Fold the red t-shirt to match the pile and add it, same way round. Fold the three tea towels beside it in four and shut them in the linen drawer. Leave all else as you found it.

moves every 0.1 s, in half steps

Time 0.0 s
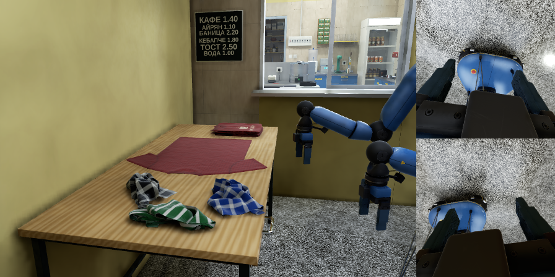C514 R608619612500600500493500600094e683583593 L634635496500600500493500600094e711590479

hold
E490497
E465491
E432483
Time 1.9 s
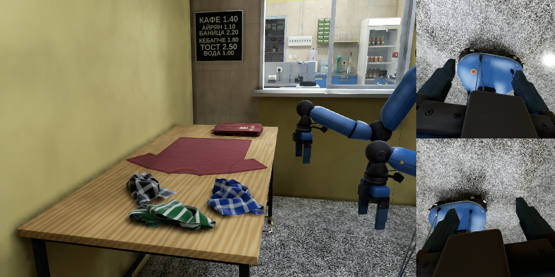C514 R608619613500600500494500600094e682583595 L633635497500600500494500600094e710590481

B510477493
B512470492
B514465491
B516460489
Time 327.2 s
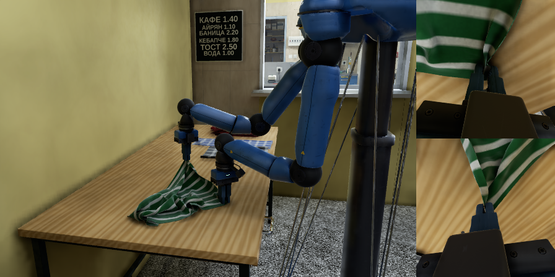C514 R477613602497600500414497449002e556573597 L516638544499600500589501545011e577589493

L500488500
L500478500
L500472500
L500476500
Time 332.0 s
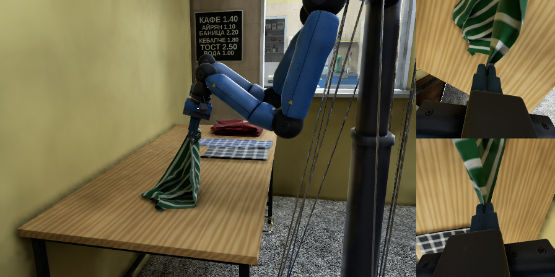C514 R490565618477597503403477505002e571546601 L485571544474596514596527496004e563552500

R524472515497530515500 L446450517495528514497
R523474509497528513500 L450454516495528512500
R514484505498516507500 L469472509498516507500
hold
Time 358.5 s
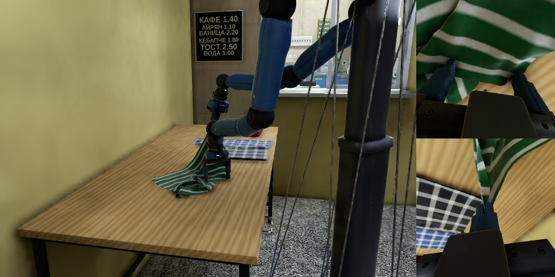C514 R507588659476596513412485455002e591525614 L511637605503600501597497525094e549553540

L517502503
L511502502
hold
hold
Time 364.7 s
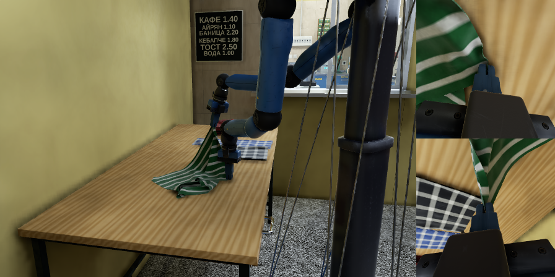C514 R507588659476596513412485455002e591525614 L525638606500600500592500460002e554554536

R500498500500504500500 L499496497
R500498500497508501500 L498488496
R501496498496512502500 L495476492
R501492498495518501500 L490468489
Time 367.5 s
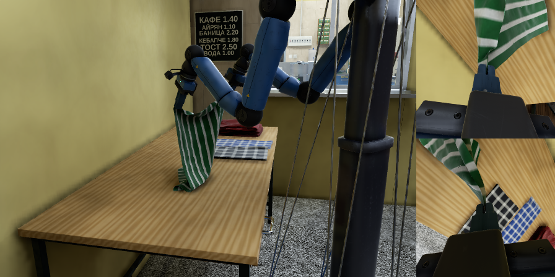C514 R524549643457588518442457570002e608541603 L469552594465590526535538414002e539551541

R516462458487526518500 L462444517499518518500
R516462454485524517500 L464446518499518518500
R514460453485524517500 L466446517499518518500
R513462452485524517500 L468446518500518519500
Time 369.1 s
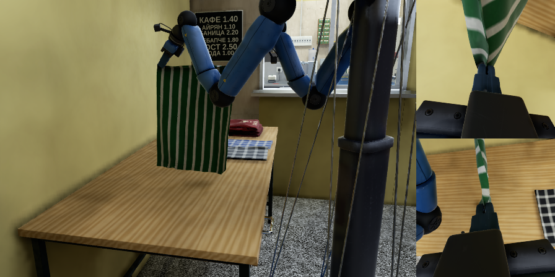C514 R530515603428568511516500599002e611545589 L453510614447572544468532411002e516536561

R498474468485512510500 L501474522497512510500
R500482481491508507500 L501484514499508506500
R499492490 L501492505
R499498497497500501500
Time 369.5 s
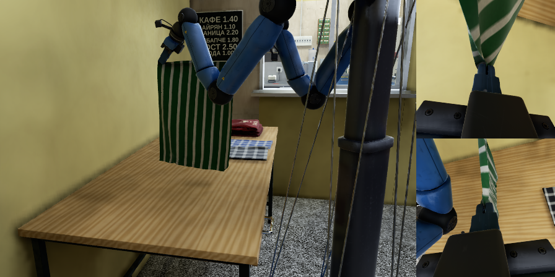C514 R529512599425566511520507598002e609544587 L453507617447571546462529412002e515534563

hold
hold
hold
hold
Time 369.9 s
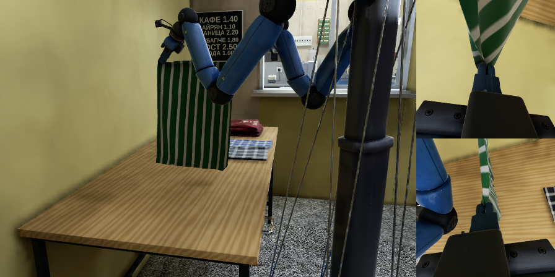C514 R529512599425566510520508598002e609544588 L453507617447571546462529412002e515534563

L500500500
hold
hold
hold
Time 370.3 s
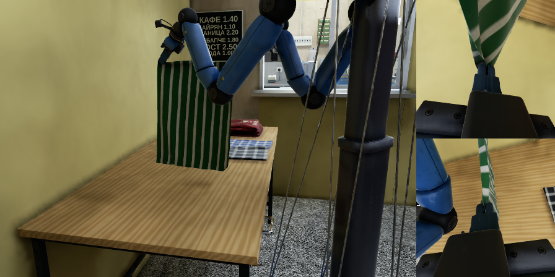C514 R529512599425566510520508598002e609544588 L453507617447571546463529412002e515534563

hold
hold
hold
hold
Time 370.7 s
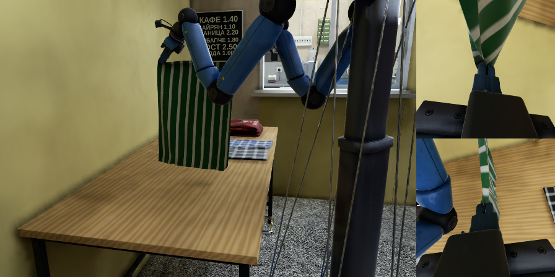C514 R529512599425566510520508598002e609544588 L453507617447571546463529412002e515534563

hold
hold
hold
hold
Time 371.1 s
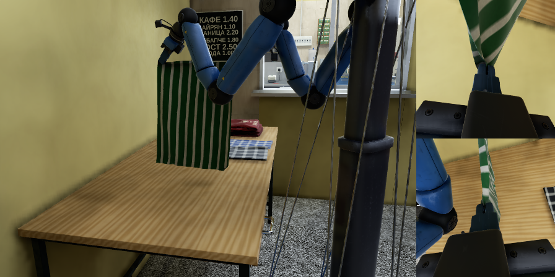C514 R529512599425566510520508598002e609544588 L453507617447571546463529412002e515534563

hold
hold
hold
hold
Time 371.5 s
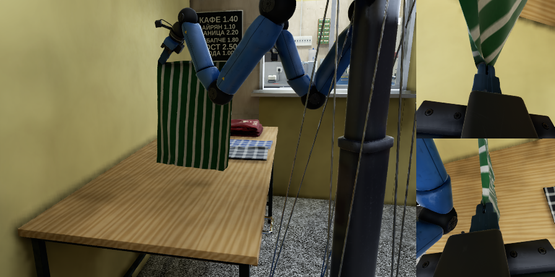C514 R529512599425566510520508598002e609544588 L453507617447571546463529412002e515534563

hold
hold
hold
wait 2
R503502499 L500504500498500499500
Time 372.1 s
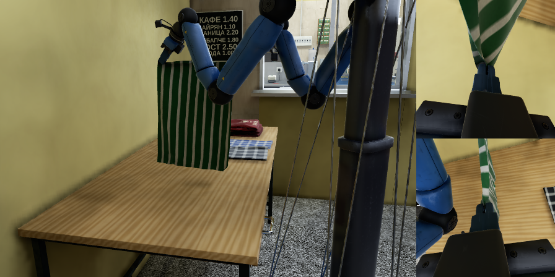C514 R529512599425566510520508598002e609544588 L453507617447571546463529412002e515534563

R503506499501500498500 L501510503498500496500
R502512504501500494500 L501520505496500495500
R504520509501502491500 L501528510495502492500
R505526515501502491500 L502536513493502491500
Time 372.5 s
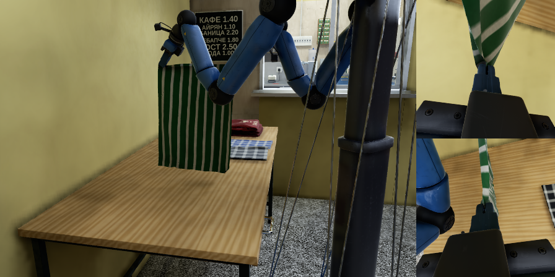C514 R530515600428569511521506598002e610545588 L453511618450574545463528411002e515535563

R506530518501502491500 L504540516493500489500
R507532523502502489500 L506540525495500490500
R509536531503502488500 L508542533495502490500
R512542542504502486500 L510544541495502490500
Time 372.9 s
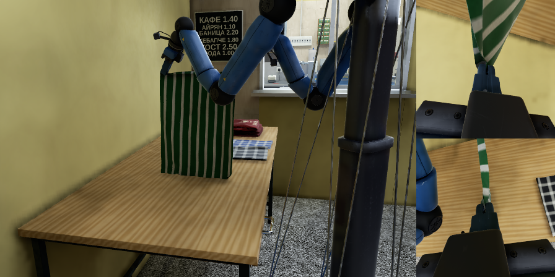C514 R531522605434574513522503597002e612546589 L454521623457580541465527410002e517535565

R514546550506502487500 L512544549496502491500
R515548556506504487500 L513546557496502491500
R515550560504504486500 L515548560496500488500
R516552563504502486500 L516548563497500489500
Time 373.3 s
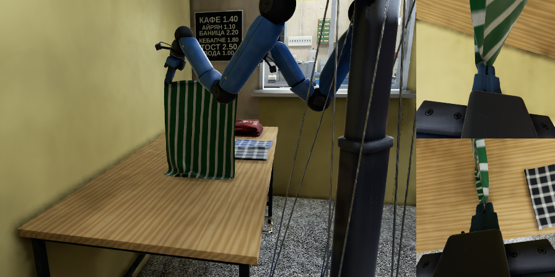C514 R534533617443580517524497597002e617547592 L457531636464585538466526410002e519534569

R516552566504502486500 L515548565496502491500
R517552564504504486500 L517548564496502491500
R517552561506504487500 L517548561496502491500
R514550558506502487500 L514546558498502492500
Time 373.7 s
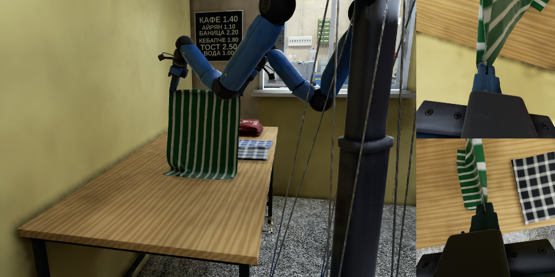C514 R537545631452585520525492596002e620548595 L460542650471589536468526409002e520531575

R514548555504502489500 L514546555501502494500
R514548555502502492500 L513546552504500498500
R515548553502502492500 L515548553504500500500
R513548552502502492500 L513546552506502501500
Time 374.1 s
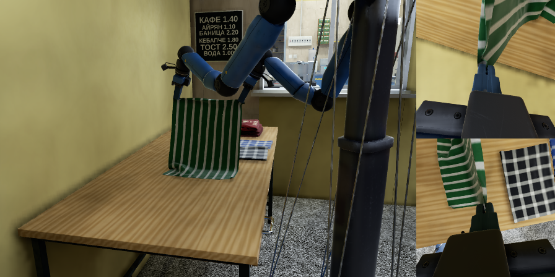C514 R540556644458588522526488596002e623549598 L463553662474589537468528410002e522528579

R513548552501502494500 L513546552507502500500
R513548552501502494500 L513546552
R513548552502502492500 L513546552504500500500
R513548552502502492500 L513546552507502500500
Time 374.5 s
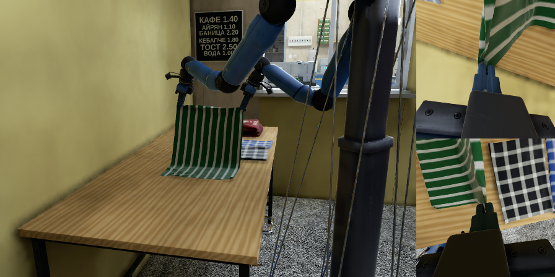C514 R543567656464590523526486596002e624548600 L466564674474588540467532411002e523525583

R513548552502502492500 L513546552507502500500
R511546551501502494500 L514544550
R512542547503502495500 L512540547504500500500
R510532534502500497500 L507530535
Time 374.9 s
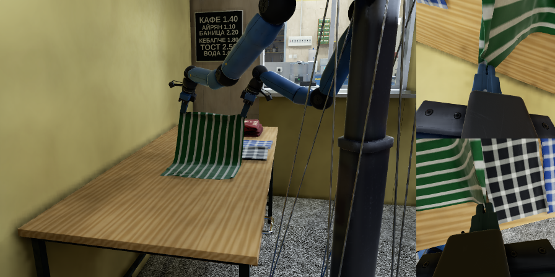C514 R546578667469592525526483595002e623547604 L469574685475586544467535412002e523518590

R506520520502500497500 L506518520503500499500
R502508508 L502506508
hold
hold
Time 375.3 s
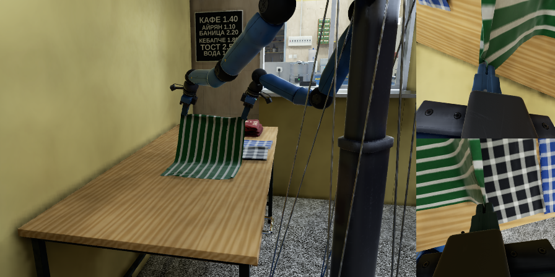C514 R547581670470592525526482595002e623547605 L470577688475586545467536413002e522515592

R501498498
hold
hold
hold
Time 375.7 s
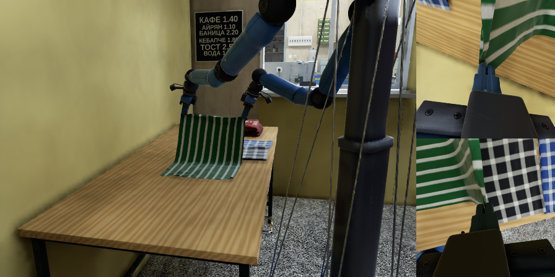C514 R547581670470592525526482595002e623547605 L470577688475586545467536413002e522515592

hold
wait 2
R500498500
hold
Re498510503 L500498500e502516497
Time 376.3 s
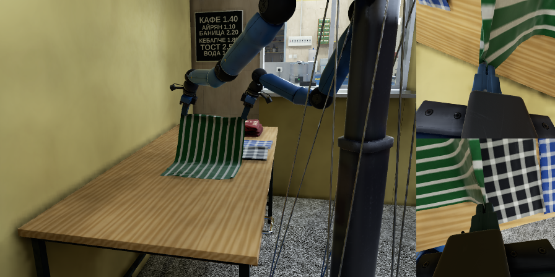C514 R547580670470592525526482595002e623547605 L470576688475586545467536413002e522515592

Re496518502 Le502526497
R501498498e495520504 Le502530497
R500496500e494520506 L500496500e502528497
Re493524508 Le501534498
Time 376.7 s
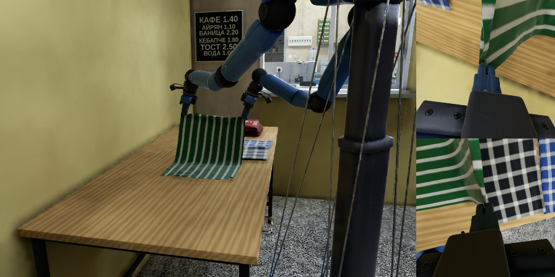C514 R547580670470592525526482595002e622552606 L470576688475586545467536413002e522521591

Re491528507 Le501536498
Re490532508 Le500538500
Re489532510 Le500540500
Re487534511 Le499540502
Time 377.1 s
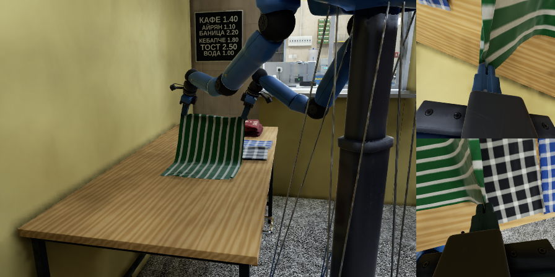C514 R547580670470592525526482595002e620558607 L470576688475586545467536413002e522530591

Re487534511 Le499538502
Re487532511 Le498536503
Re487530511 Le498534503
Re486530512 Le498534503
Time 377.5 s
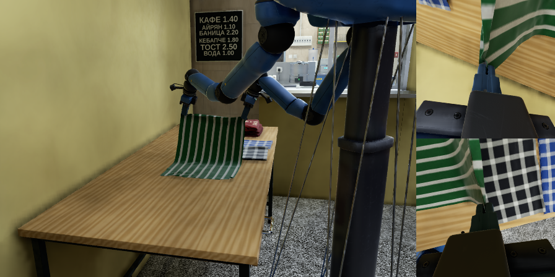C514 R547580670470592526526482595002e617566610 L470576688475586545467536413002e522538592

Re486528512 Le497532505
Re487526511 Le497528505
Re489522510 L500500500e498524503
R501500498e490518508 Le498522503
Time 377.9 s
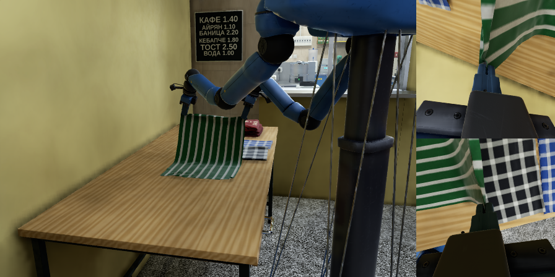C514 R547580670470592525526482595002e614572612 L470576688475586545467536413002e521544593

Re491516507 Le498518503
R500500500 L500500500
Re495508504 Le499510502
hold
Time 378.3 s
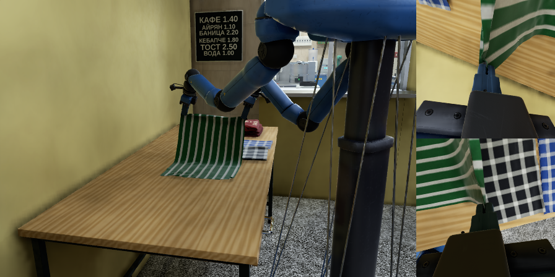C514 R547580670470592525526482595002e613574614 L470577688475586545467536413002e521547594

R501502498
hold
hold
hold
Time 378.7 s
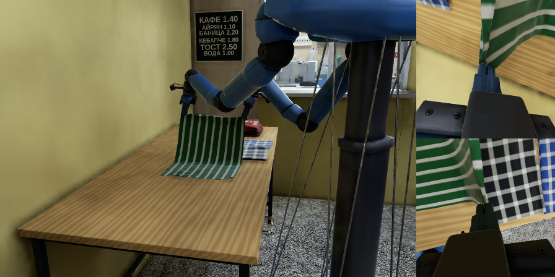C514 R547580670470592525526482595002e613575614 L470576688475586545467536413002e521547594

hold
hold
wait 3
R498502492 L498504492500502500500
R492508481497500501500 L494508480497502501500
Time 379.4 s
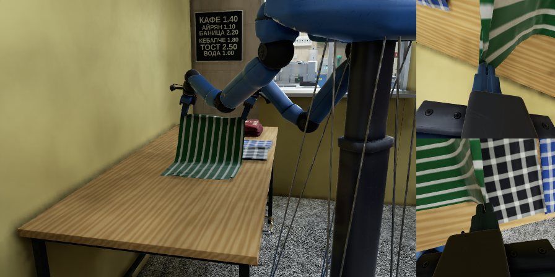C514 R546581669470592525526483595002e613575613 L469577687476586545466536413002e521547593

R484516465 L485516463493502500500
R478522452496500502500 L478522452491502499500
R477526444495498501500 L476528443488502500500
R477528442493498500500 L476528439487502499500
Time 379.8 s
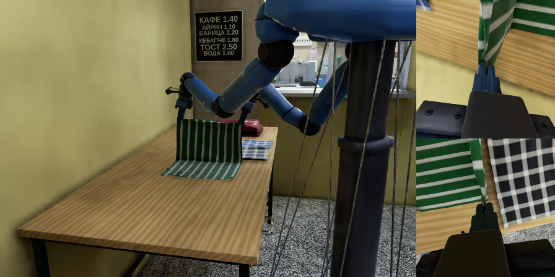C514 R542586658469593521525486596002e613577608 L464582676476589538465529411002e519552589

R478532440492500498500 L477532437485504498500
R479532438491500492500 L477532437486504496500
R481534439491498492500 L478534435484504495500
R481534439491498492500 L478534435484504495500
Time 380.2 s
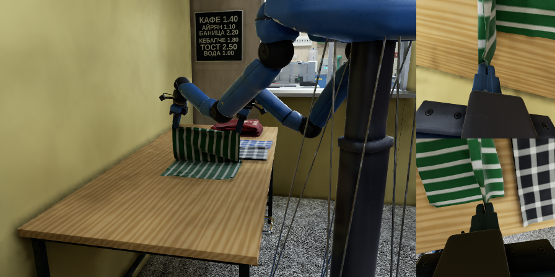C514 R537594645474595515524491597002e613578603 L459590662480594529463520409002e517556583

R482536440489500491500 L480538437484504495500
R483536443490500489500 L482540440484504495500
R484538449492500490500 L484542441487504494500
R485542451493500491500 L485544444489504496500
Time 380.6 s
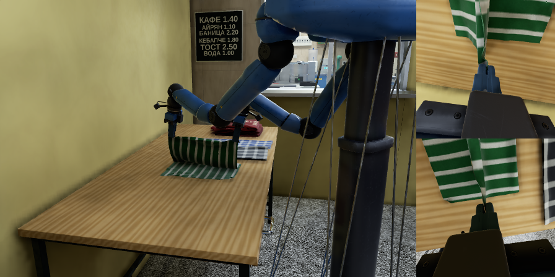C514 R533602632481598509524496597002e611578599 L455599649485597520461512409002e515559578

R487544452493500491500 L485546447489504496500
R488544453493500491500 L486550450490504494500
R489546456493500491500 L487550452490504494500
R490546462495500490500 L490548459489504496500
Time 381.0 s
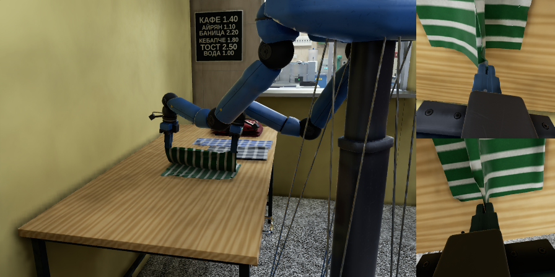C514 R530613622488599504524499597002e610579596 L452610638489599512458507409002e513562574

R492544467496500491500 L489548463490504497500
R491542472497500493500 L492550467491504495500
R493542473497500493500 L493550470494504494500
R494542475498500492500 L493546473494504494500
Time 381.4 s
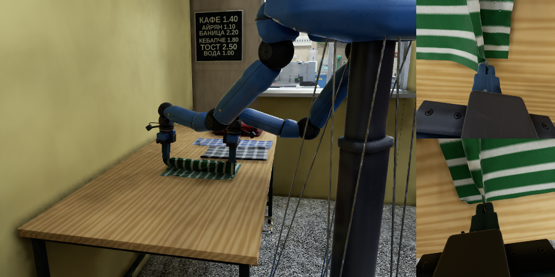C514 R528622616495600502524499597002e608578594 L450621631494600506456503410002e512562571

R495542478498500492500 L495546478494504494500
R497538482497500493500 L496542484493504496500
R497526489496500495500 L497530489
R499516495 L499518495498500499500
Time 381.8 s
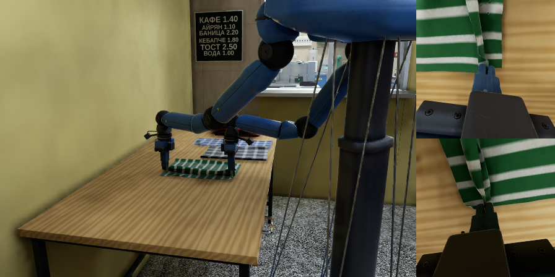C514 R527630613500600500523500597002e605577593 L449629627497600503454501411002e509561572

L500508496
R502502497
hold
hold
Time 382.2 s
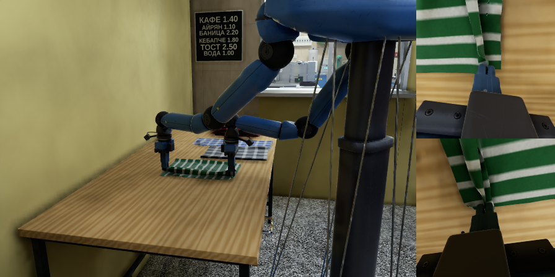C514 R527630612499600500523500597002e605577593 L449630627497600503454501411002e509560572

hold
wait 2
R500502500 L499504497
R499508497 L499508495498502499500
R499514495 L498514492
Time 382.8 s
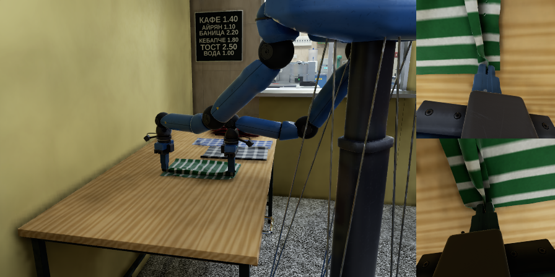C514 R527632612500600500523500597002e605577593 L449631626498600502454501411002e509560572

R497516493 L496518491
R495518492 L496520488498500499500
R498518492 L496518488
R499514495 L496514491
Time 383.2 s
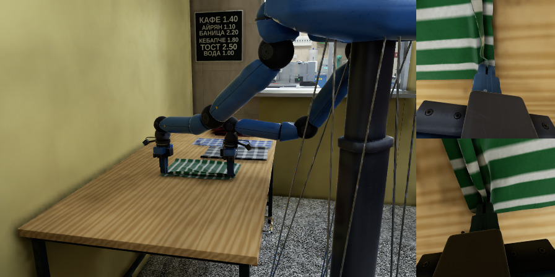C514 R526635610499600500524500597002e605576592 L448636624499600501453500411002e507559571

R500514496 L497510493
hold
hold
R502502501
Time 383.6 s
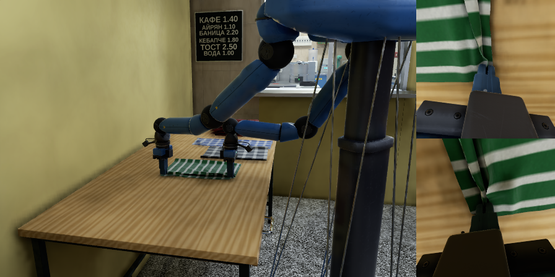C514 R526637610499600500524500597002e605576592 L448637623498600501453500411002e507559571

hold
hold
R500500500501500498500
R500502500501500498540 L500500500500500500540
R502502501500500500540 L500500500500500500540
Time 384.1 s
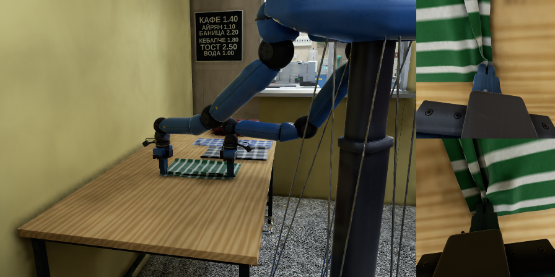C514 R526637610500600500524500597002e604576592 L448637623498600501454500411002e507559571

R502500501500500500540 L500500500500500500540
R500500500498500499540 L500500500500500500540
R498500499500500500535
hold
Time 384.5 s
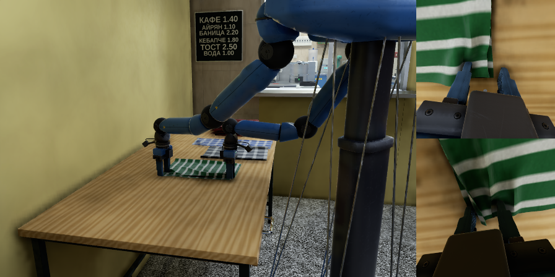C514 R526637610500600500524500597043e604576592 L448637623499600501454500411050e507559571

hold
hold
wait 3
R500498496 L500498496500498500500
R497498489 L499498490
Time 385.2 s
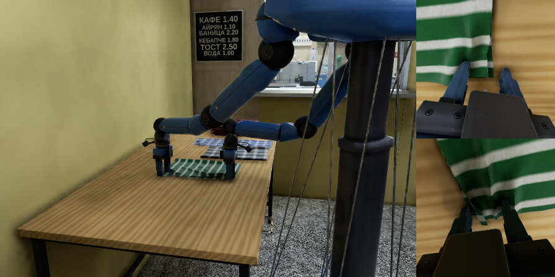C514 R526637610500600500524500597050e604576592 L448637623498600501454500411050e507559571

R495500481 L499500483498496499500
R492500474 L497500477498492499500
R491500469 L497500475501492498500
R491500469 L496498472501492498500
